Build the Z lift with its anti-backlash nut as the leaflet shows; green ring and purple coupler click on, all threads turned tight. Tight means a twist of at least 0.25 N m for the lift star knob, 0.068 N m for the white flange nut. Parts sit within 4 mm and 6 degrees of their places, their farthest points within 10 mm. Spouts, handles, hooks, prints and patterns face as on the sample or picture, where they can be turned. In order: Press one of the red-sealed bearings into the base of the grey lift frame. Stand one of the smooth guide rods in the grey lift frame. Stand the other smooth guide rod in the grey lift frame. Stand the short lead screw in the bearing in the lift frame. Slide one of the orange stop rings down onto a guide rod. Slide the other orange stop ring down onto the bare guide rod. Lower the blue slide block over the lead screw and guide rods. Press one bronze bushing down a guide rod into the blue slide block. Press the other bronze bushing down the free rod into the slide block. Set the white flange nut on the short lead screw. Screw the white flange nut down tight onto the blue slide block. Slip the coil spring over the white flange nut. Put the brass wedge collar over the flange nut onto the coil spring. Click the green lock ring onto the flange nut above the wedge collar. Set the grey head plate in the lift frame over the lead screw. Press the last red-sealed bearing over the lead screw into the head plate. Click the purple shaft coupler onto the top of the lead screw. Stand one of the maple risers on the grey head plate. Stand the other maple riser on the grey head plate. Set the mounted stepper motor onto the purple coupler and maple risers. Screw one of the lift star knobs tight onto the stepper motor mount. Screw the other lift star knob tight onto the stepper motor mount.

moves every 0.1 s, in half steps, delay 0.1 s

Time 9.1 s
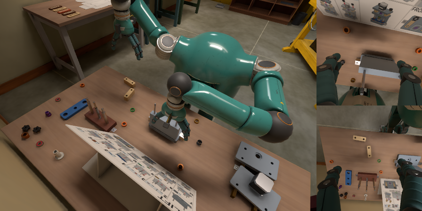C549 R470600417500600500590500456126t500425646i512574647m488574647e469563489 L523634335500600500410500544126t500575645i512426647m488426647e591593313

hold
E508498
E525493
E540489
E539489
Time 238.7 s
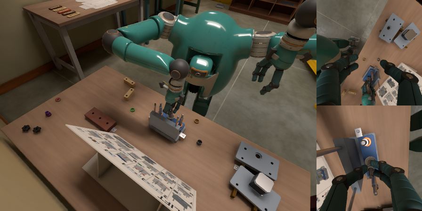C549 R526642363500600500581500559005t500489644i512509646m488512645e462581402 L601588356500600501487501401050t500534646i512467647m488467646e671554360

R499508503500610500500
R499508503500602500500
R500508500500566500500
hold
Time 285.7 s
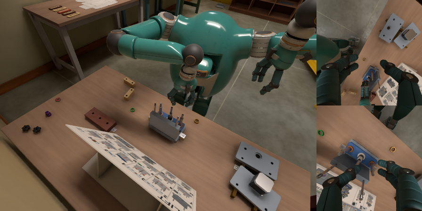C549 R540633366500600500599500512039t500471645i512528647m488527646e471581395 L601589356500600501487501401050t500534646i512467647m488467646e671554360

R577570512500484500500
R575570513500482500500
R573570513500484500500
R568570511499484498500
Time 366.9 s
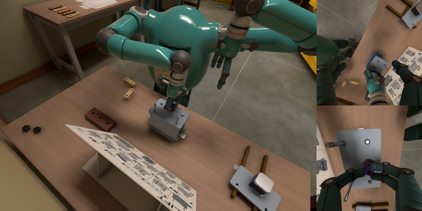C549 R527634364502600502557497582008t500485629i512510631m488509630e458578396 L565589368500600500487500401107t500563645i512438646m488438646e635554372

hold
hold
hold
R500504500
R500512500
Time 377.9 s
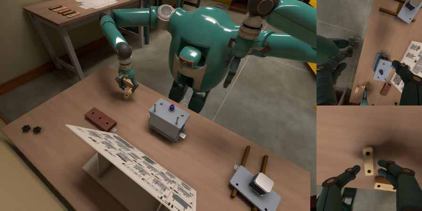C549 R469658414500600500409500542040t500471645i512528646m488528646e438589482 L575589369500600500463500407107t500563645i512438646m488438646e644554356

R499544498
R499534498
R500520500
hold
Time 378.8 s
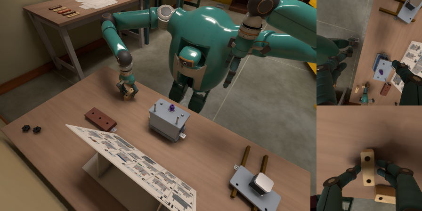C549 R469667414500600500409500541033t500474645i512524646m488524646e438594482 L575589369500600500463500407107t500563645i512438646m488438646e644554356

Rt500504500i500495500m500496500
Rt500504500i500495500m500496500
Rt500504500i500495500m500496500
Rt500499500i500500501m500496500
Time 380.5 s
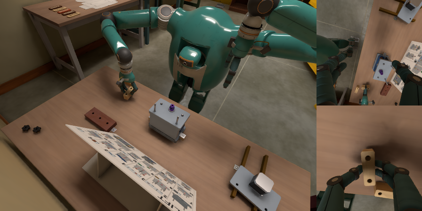C549 R470661414500600500409500541021t500480645i512518647m488518646e438592481 L575589369500600500463500407107t500563645i512438646m488438646e644554356

R539442457500506500500
R550444445500506500500
R552444438500506500500
R554444437501506502500
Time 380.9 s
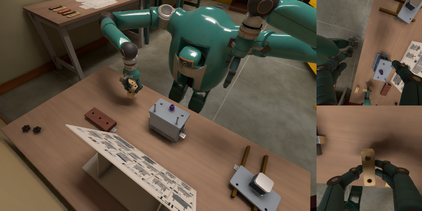C549 R478650404500600500411500545021t500480645i512518647m488518646e440589471 L575589369500600500463500407107t500563645i512438646m488438646e644554356

R555446439500506500500
R555446439500506500500
R554446437500506500500
R556446436500508500500
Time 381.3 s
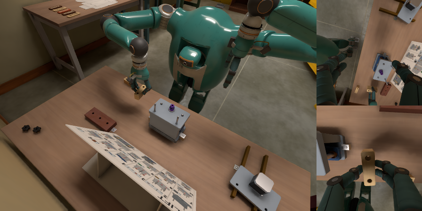C549 R491636388500600500413500550021t500480645i512518647m488518646e449584450 L575589369500600500463500407107t500563645i512438646m488438646e644554356

R557446437500508500500
R556446436498506501500
R555448439497506499500
R550450442499506498500
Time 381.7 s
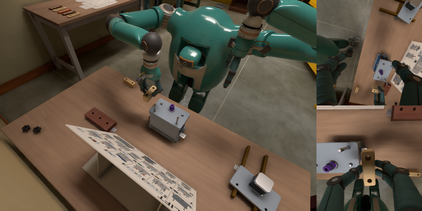C549 R504624374500600500416500554021t500480645i512518647m488518646e461578435 L575589369500600500463500407107t500563645i512438646m488438646e644554356

R541460453500504500500
R531472467500504500500
R517484482
hold
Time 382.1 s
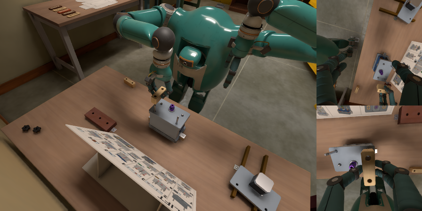C549 R511618367500600501418500557021t500480645i512518647m488518646e469574428 L575589369500600500463500407107t500563645i512438646m488438646e644554356

hold
hold
hold
R502510499498500504500
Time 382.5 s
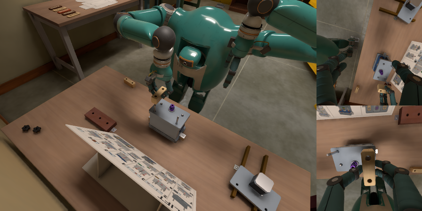C549 R511618367500600500418500557021t500480645i512518647m488518646e470573428 L575589369500600500463500407107t500563645i512438646m488438646e644554356

R503518501498500508500
R501514502
hold
hold
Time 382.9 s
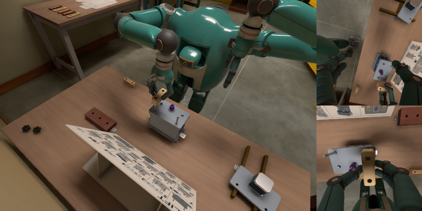C549 R511620367496600500418497557021t500480645i512518647m488518646e470574427 L575589369500600500463500407107t500563645i512438646m488438646e644554356

hold
R500502500
R500508500
R500512500
R500510500
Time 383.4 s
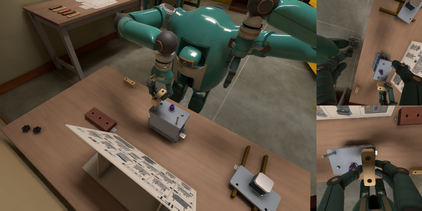C549 R511622367497600500418497557021t500480645i512518647m488518646e470575427 L575589369500600500463500407107t500563645i512438646m488438646e644554356

R500508500
hold
hold
hold
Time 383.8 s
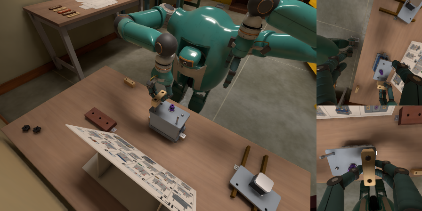C549 R511623367497600500418497557021t500480645i512518647m488518646e470575427 L575589369500600500463500407107t500563645i512438646m488438646e644554356

R500516500
R500532500
R500538500
R499534498
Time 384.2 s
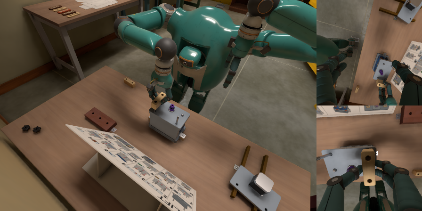C549 R511628367497600500418497557021t500480645i512518647m488518646e469578427 L575589369500600500463500407107t500563645i512438646m488438646e644554356

R500522500
hold
hold
hold
R499502498
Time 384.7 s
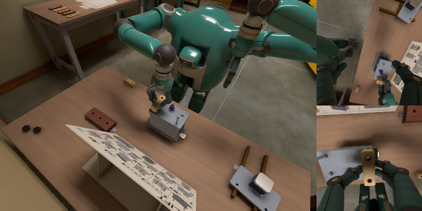C549 R511631367497600500418497557021t500480645i512518647m488518646e469580427 L575589369500600500463500407107t500563645i512438646m488438646e644554356

R499506498
R500508500
R500508500
R500510500
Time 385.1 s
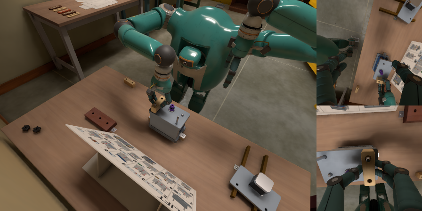C549 R511632367497600499418497557021t500480645i512518647m488518646e469580427 L575589369500600500463500407107t500563645i512438646m488438646e644554356

R500510500
R500510500
R500510500
R501510502
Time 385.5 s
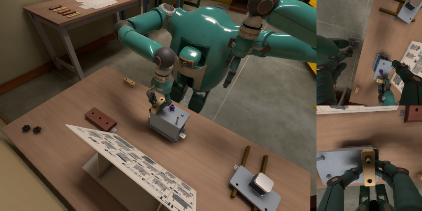C549 R511634366497600499418498557021t500480645i512518647m488518646e469581428 L575588369500600500463500407107t500563645i512438646m488438646e644554356

R500500500
hold
hold
hold
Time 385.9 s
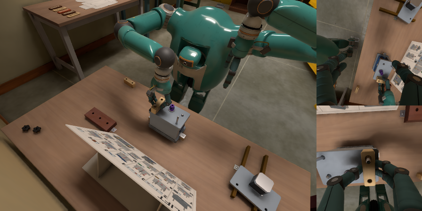C549 R511634366497600499418498557021t500480645i512518647m488518646e469581427 L575589369500600500463500407107t500563645i512438646m488438646e644554356

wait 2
Rt500510497i500491497m500492498
Rt500503499i500497499m500498499
Rt500499500i500501500m500501500
Rt500498500i500502500m500502500
Rt500497500i500503500m500503500
Rt500497500i500503500m500503500
hold
Ri500504500m500502500
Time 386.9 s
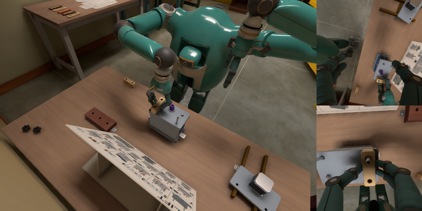C549 R511634366497600500418497557030t500475645i512522647m488522646e469581427 L575589369500600500463500407107t500563645i512438646m488438646e644554356

Rt500499500i500503500m500502500
hold
hold
hold
R500474500
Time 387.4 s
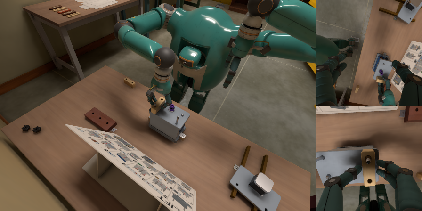C549 R511634366497600500418497557033t500474645i512525647m488524646e469581427 L575589369500600500463500407107t500563645i512438646m488438646e644554356

R498448504500502500500t500497500i500503499m500504500
R489438519500514500500
R476448540500528500500i500502500m500503500
R462484562499542498500
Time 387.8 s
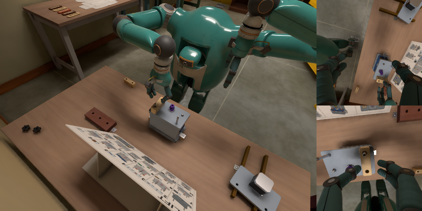C549 R508622371497600500424498565039t500472645i512527646m488528646e466575431 L575589369500600500463500407107t500563645i512438646m488438646e644554356

R452524579499550498500t500499500
R449544585499552498500
R449546585499552498500
R449546585502554499500
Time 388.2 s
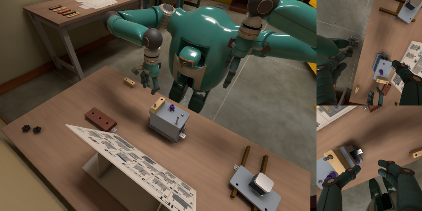C549 R497630389498600499455500589040t500471645i512528647m488528646e451579447 L575589369500600500463500407107t500563645i512438646m488438646e644554356

R451546584502554499500
R451544584501552497500
R449544585501552497500
R449546585500554500500
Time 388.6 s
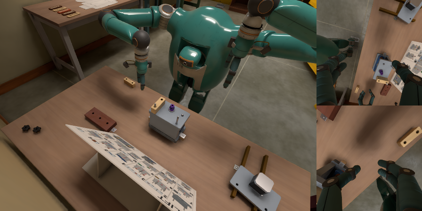C549 R486639408499600500494500600040t500471645i512528647m488528646e441583467 L575589369500600500463500407107t500563645i512438646m488438646e644554356

R450546582500554500500
R450544582501552497500
R450544582501552497500
R451544584502552499500
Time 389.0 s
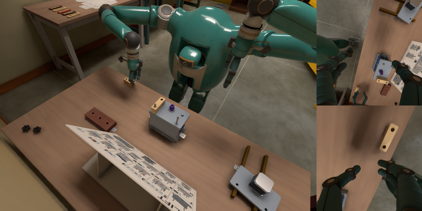C549 R475649426500600499534500594040t500471645i512528647m488528646e437584491 L575589369500600500463500407107t500563645i512438646m488438646e644554356

R453542580502550499500
R462532565500540500500
R471524546500528500500
R485514525500516500500
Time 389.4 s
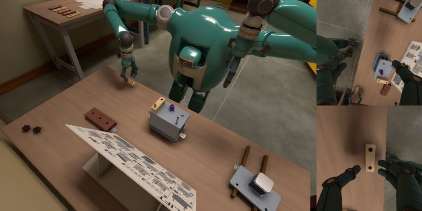C549 R467656440500600500559500581040t500471645i512528647m488528646e439581506 L575589369500600500463500407107t500563645i512438646m488438646e644554356

hold
hold
hold
R502520496500498500500
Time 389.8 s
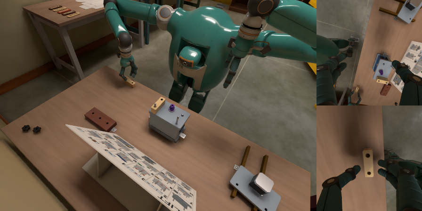C549 R466657442500600500563500578040t500471645i512528647m488528646e439580510 L575589369500600500463500407107t500563645i512438646m488438646e644554356

R503542493
R501544494502498499500
R499532498
R500516500
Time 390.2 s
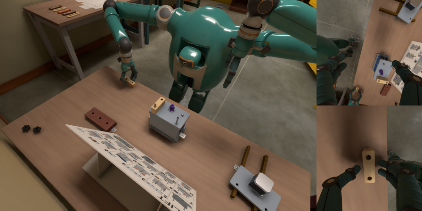C549 R466666441501600500562499579040t500471645i512528647m488528646e439585507 L575589369500600500463500407107t500563645i512438646m488438646e644554356

R500506500
hold
hold
Rt500504500i500496500m500496500
Ri500495500m500495500
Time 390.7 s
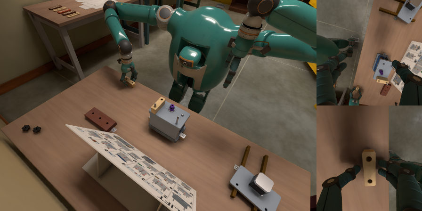C549 R466667441501600500562499579038t500472645i512527647m488527646e439586507 L575589369500600500463500407107t500563645i512438646m488438646e644554356

Rt500504500i500495500
R501500502t500504500i500495500m500495500
Rt500504500i500495500m500496500
Rt500504500i500495500m500496500
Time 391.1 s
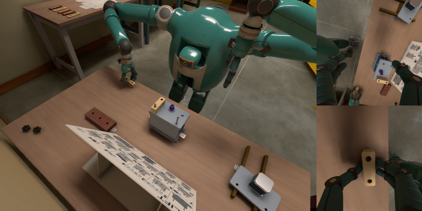C549 R466667441501600500562499579028t500476645i512522647m488522646e439586507 L575589369500600500463500407107t500563645i512438646m488438646e644554356

Rt500504500i500495500m500496500
Rt500499500i500499500m500496500
Rt500502499i500498499m500499499
Rt500508497i500493497m500495498
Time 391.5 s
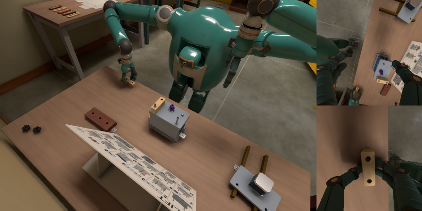C549 R466666441501600500562499579025t500477645i512519647m488519647e439586507 L575589369500600500463500407107t500563645i512438646m488438646e644554356

Rt500515495i500489496m500492497
Rt500516495i500489496m500490497
Ri500489496
Rt500514495i500488496
Rm500489497
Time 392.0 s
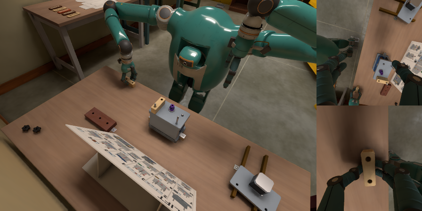C549 R466667441501600500562499579021t500480645i512518646m488519646e439586507 L575589369500600500463500407107t500563645i512438646m488438646e644554356

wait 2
R500484500500498500500
R502466499500494500500
R506446494500486500500e502468499
R511428488500476500500
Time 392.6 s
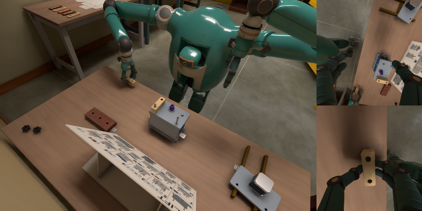C549 R467660440501600500557500582021t500480645i512518646m488519646e439582507 L575589369500600500463500407107t500563645i512438646m488438646e644554356

R521418471500468500500
R535418455500464500500
R545426438500462500500
R552440431501462502500
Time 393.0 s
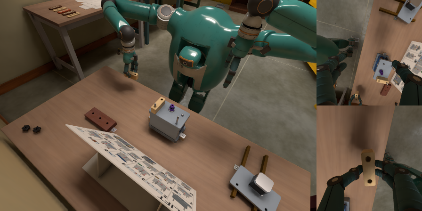C549 R474642431500600500534500594021t500480645i512518646m488519646e438579497 L575589369500600500463500407107t500563645i512438646m488438646e644554356

R558450425500462500500
R562458420500462500500e512500386
R560464418500464500500e521494384
R560466418500464500500
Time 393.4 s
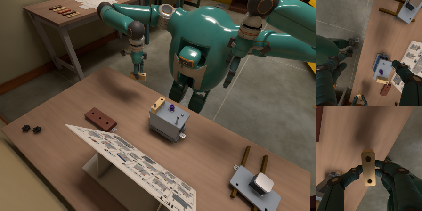C549 R485633416500600500509500600021t500480645i512518646m488519646e439580478 L575588369500600500463500407107t500563645i512438646m488438646e644554356

R562468417500462500500
R562464417498462501500
R562466417499464498500
R560466418499464498500
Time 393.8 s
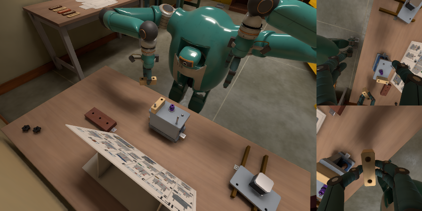C549 R501625395500600501477500597021t500480645i512518646m488519646e450577449 L575589369500600500463500407107t500563645i512438646m488438646e644554356

R562466417498462501500
R562466417498462501500e570474426
R563466419499462498500e574456435
R562466417499464498500e581456441
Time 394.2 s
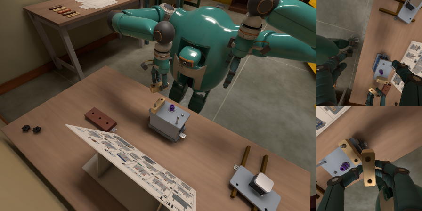C549 R514617377500600501450499587021t500480645i512518646m488519646e466571432 L575588369500600499463500407107t500563645i512438646m488438646e644554356

R562468417497464499500
R564468416497462499500
R562484417497462499500
R558502422497466499500
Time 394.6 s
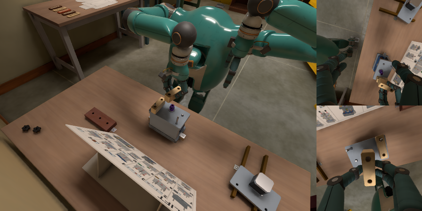C549 R528612358500600501428500569021t500480645i512518646m488519646e487566419 L575589369500600500463500407107t500563645i512438646m488438646e644554356

R540526444498472501500
R519540470498478501500
R503530491499488498500
R499510498
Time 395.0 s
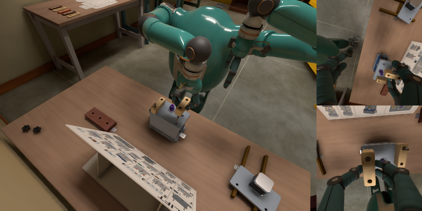C549 R534618351500600501418499557021t500480645i512518646m488519646e497569415 L575589369500600500463500407107t500563645i512438646m488438646e644554356

hold
R500500500498500501500
R500500500
hold
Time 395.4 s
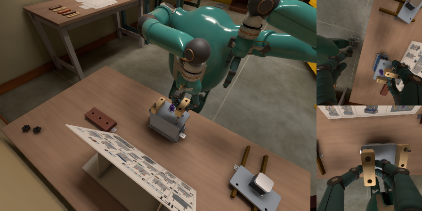C549 R534618351500600500417500556021t500480645i512518646m488519646e497569415 L575589369500600500463500407107t500563645i512438646m488438646e644554356

R500502500
R501510497503502501500
R501518494506502501500
hold
R499504498
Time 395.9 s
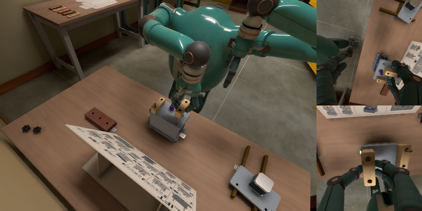C549 R534620350499600502418499557021t500480645i512518646m488519646e499571414 L575589369500600500463500407107t500563645i512438646m488438646e644554356

R498500501
hold
hold
R500504500
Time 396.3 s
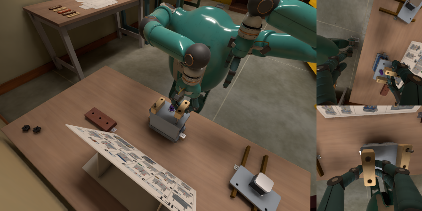C549 R534621350499600502418498557021t500480645i512518646m488519646e499571414 L575589369500600500463500407107t500563645i512438646m488438646e644554356

R500510500
R500512500
R502510499i500489497m500489496
hold
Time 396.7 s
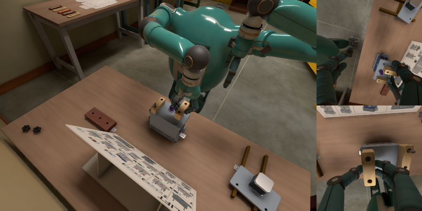C549 R534623350499600502418498557021t500480645i512518646m488519646e498572414 L575589369500600500463500407107t500563645i512438646m488438646e644554356

R500502500
hold
hold
R500516500
